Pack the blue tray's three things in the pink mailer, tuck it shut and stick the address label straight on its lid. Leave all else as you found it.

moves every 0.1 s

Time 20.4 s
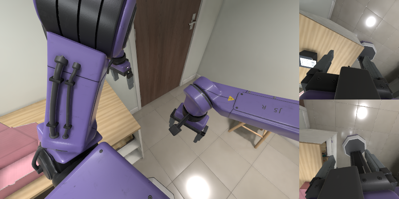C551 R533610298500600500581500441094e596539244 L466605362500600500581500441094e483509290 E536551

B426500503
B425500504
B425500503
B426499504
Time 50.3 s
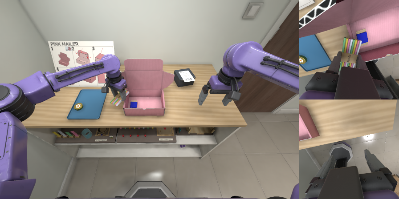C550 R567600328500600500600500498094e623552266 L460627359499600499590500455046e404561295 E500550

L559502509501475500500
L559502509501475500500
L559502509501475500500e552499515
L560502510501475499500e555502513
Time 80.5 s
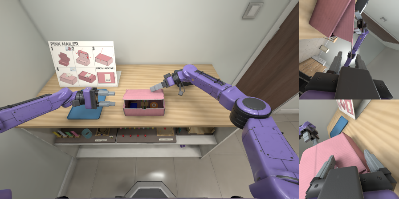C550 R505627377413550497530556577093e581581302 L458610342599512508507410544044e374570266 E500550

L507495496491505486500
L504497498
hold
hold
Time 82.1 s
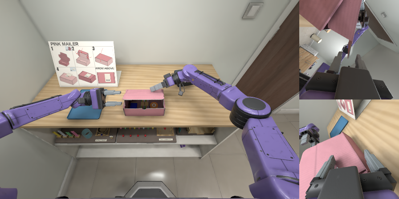C550 R505627377413550497530556577093e581581302 L467607341600500501499417555044e377573271 E500550

L527495501494502500500
hold
hold
L501499500500500500460
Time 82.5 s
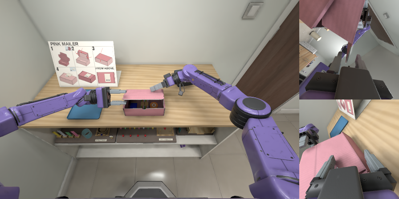C550 R505627377413550497530556577093e581581302 L472606341600500500500419559044e379572274 E500550

L500499500500500500460
L500499500500500500464
L500500500
L500500500501500500500
L500503498508499500500
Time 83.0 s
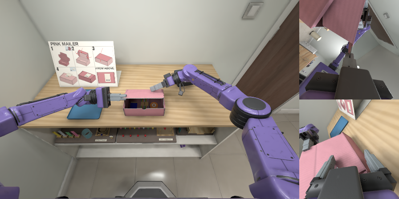C550 R505627377413550497530556577093e581581302 L472606341600500500500419559002e379572274 E500550

L500506496515500500500
L500509495521500500500
L500511495524500500500
L500512495525500500500
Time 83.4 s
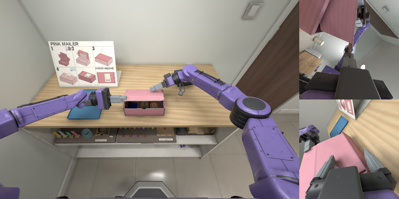C550 R505627377413550497530556577093e581581302 L472608340600500500500410543002e379574274 E500550

L500512496525500500500
L500512497525500500500
L500511497526500500500
L500512498526500500500
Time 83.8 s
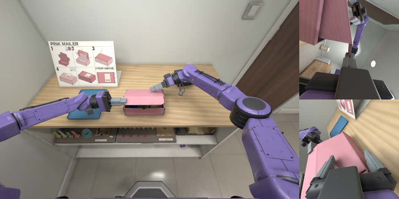C550 R505627377413550497530556577093e581581302 L472612339600500500500401517002e378576273 E500550

L500512498526500500500
L500512499526499500500
L500511500526499500500
L500511501526499500500
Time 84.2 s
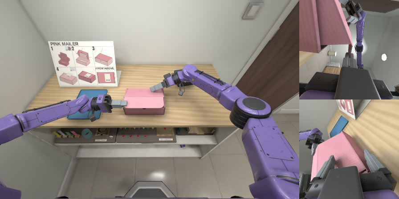C550 R505627377413550497530556577093e581581302 L472616338600500500500401489002e379578273 E500550

L500511502525500500500
L500510503525500500500
L500510504525500500500
L500509504526500500500
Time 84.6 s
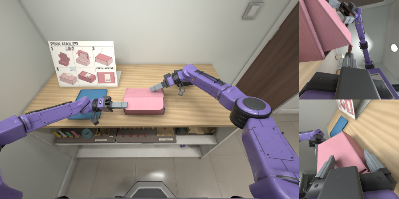C550 R505627377413550497530556577093e581581302 L472619339600500500501407462002e379581274 E500550

L500509505526500500500
R500500499 L500508505525500500500
R501500497500501500500 L500508506525500500500
R501500496 L500507507525500499500
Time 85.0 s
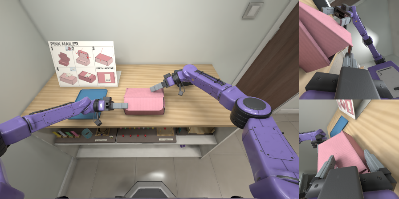C550 R505627377413550497530556577093e582581302 L472622340600501500501421439002e381583275 E500550

R502500495500502500500 L500507507526500499500
R501500495 L500506507526500499500
R501501495 L500505507523499500500
R501501496501500499500 L500503503511499500500
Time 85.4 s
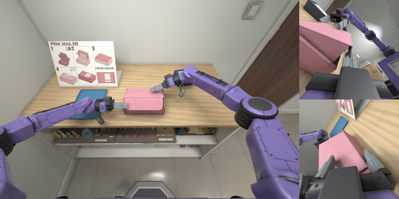C550 R505627375413550499531557576093e585580301 L472624342600500500500441420002e382586276 E500550

R500501497502500499500 L500500498497499499500
R500501498503499499500 L500498494485500499500
L500497492480499499500
R500501499503499500500 L500495491477499499500e495499494
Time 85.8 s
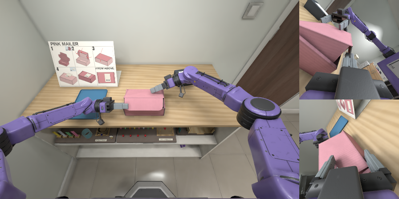C550 R505627375414550499531555578093e586580301 L472624341600500500501434425002e382585276 E500550

R499501499502499500500e501505499 L500494492476500499526
R499501499502499500500 L500493493475500499500
L500492494475500499500
L500491495474500500500
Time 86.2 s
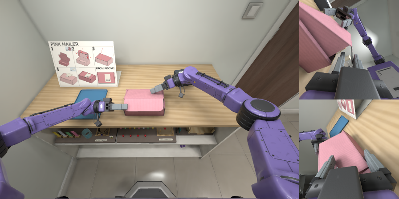C550 R505627374413550499530553579093e587581300 L472622339600500501500416445028e380584274 E500550

L498491495475500500500
L486492497480500500500
L473494497485500501500
L468493493490500504500
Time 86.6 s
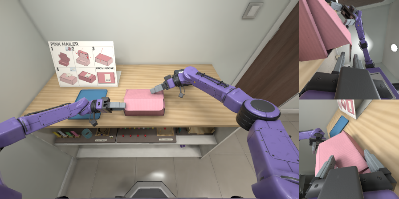C550 R505627374413550499530553579093e587581300 L469620338600500501501406467028e378581272 E500550

R500500500 L473493486492500509500
L484491477493500515500
L493489471493501520500
L498488468493501523500
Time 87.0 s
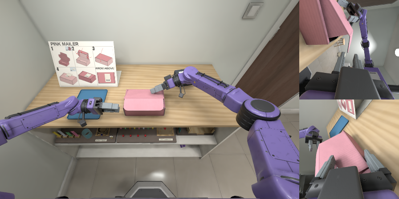C550 R505627374413550499530553579093e587581300 L462617332599514500513404476028e373575263 E500550

L501489468492501524500
L504491471492500525500
L507492475493500525522
L512494480493501525500
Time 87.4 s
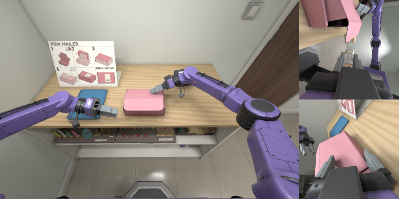C550 R505627374413550499530553579093e587581300 L463614323592539498538409484029e369570255 E500550

L516496484493501525500
L521499489492501525500
L524500494492500525500e516474531
L526501497493500525500e522472538
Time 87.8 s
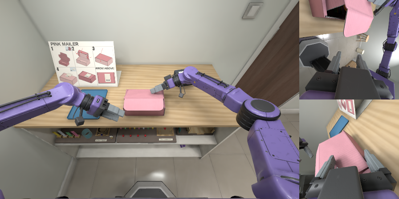C550 R505627374413550499530553579093e587581300 L469613318578562492562422490050e372563260 E500550

L527501498493500525500e528468541
L527500498493500525500
L527500498493500525500
L527500498493500525500
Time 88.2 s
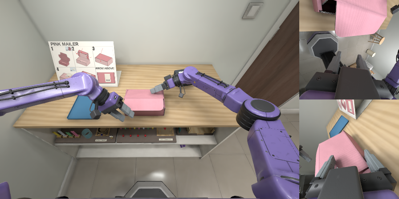C550 R505627374413550499530553579093e587581300 L477614318558580486581441496050e381552273 E500550

L528500499493500525500
L530502500493500525500
L532505502493500525500
L536509505493501525500
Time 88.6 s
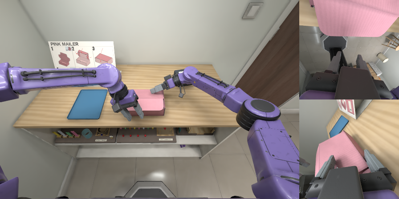C550 R505627374413550499530553579093e587581300 L486614318534592479594465499050e400540285 E500550

L540512508492501524500e584488533
L543515510493501524500e589498529
L543515510493500523500e587506523
L532511507496500517500
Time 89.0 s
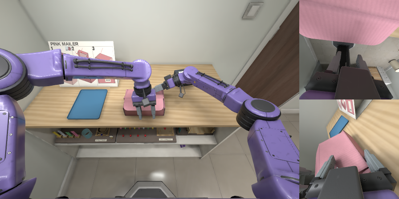C550 R505627374413550499530553579093e587581300 L499618321508595471600492500050e427537295 E500550

L519506503
hold
hold
hold
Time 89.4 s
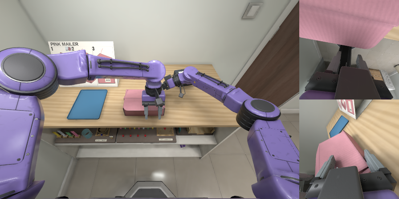C550 R505627374413550499530553579093e587581300 L504620321500595469600500501050e437538297 E500550

hold
L500499510
R500499499 L499498519500501500500
R500499499 L499502523
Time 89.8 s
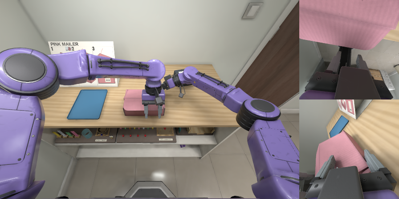C550 R505627374413550499530553579093e587581300 L503620324500595469600500501050e437539297 E500550

L499507521501501500500
L500516516503500500500
L500522512505500500500
L500525513507500500500e501511504
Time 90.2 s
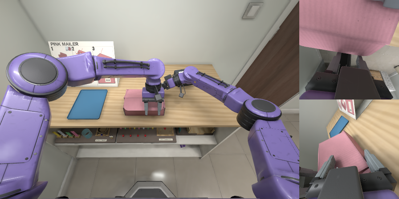C550 R505627375413550500530553579093e587581300 L503624329500596471600500500050e440542299 E500550

L500524514508500500500
L500521516509500500500
R499501499499500500500 L500516516510500500500
R500500501496502500500 L500507517509500500500
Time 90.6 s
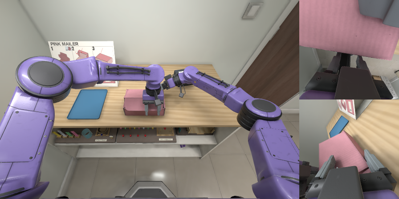C550 R505627374413550500531553579093e587581300 L503630334500598479600500500050e441544300 E500550

R501499502492504500500 L500499517508500500500
R501499503491505500500 L500495518508500500500
R501499502493504500500 L500495518509500500500
L500496517511500500500
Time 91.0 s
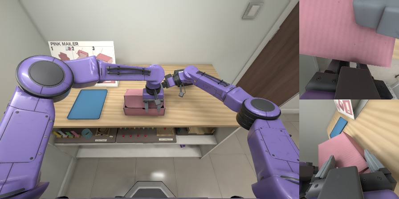C550 R505626375413550500534559573093e586580300 L503630339500599488600500500050e442543299 E500550

R501500500 L500497516513500499500
L500495514515500499500e496486494
L500493511516500499500e496484493
R500502498501499499500 L500490509516499500500e497481491
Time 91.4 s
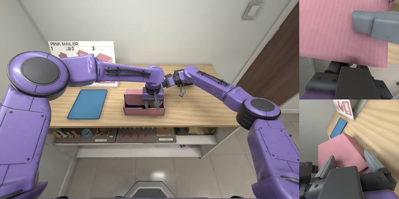C550 R506626376413550500534560572093e586580301 L503629343500600502600500499050e441540298 E500550

R499502498503498499500 L500489508515499500500
L500488507511500500500
R499502498 L500487506
L499489504503500500500
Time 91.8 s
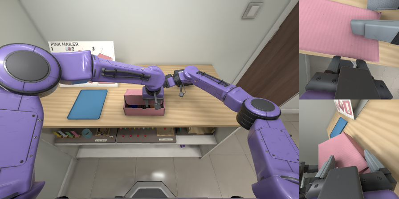C550 R505626375413550500534558574093e586580301 L503626346500599516600500500050e440535295 E500550

L499493503
hold
hold
hold
R499503499503498500500 L500502500
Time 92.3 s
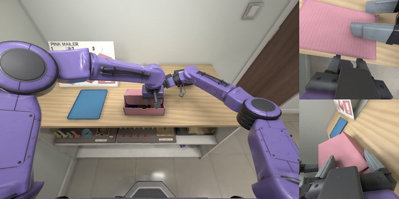C550 R506626375413550500534558574093e587580301 L503624346500599517600500500050e440534295 E500550

R498504498506496500500 L500505499
R498505497508495500500 L500508497
R498505497508494500500 L500511496
R498505497509494499500 L500512495
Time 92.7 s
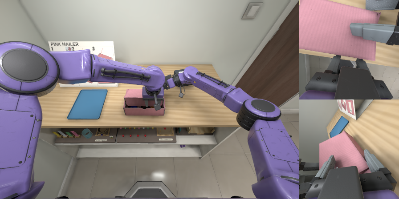C550 R505627375413550500530552580093e587581300 L503626345500599517600500500050e441534295 E500550

R498505497509494499500 L500513495
R497505497510495499500 L500511494
R498505496509495500500 L499508495
L500505496
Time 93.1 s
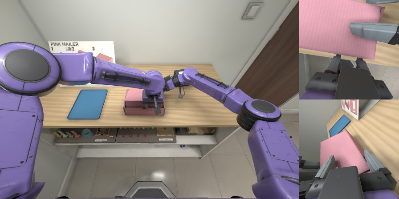C550 R504628374413550500525544586093e587582300 L503629343500599517600500500050e441534295 E500550

hold
hold
R499502500501499499500 L499501501
hold
hold
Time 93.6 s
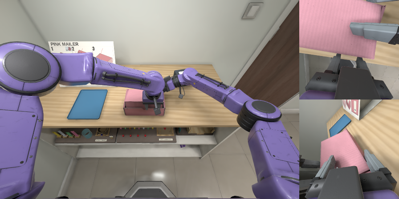C550 R504628373413550500524542587093e588582300 L503630343500599517600500500050e441534295 E500550

hold
L498494486e495492495
R499502500501499499500 L494486473e489482488
R500507500505497495500 L481476469e476474482
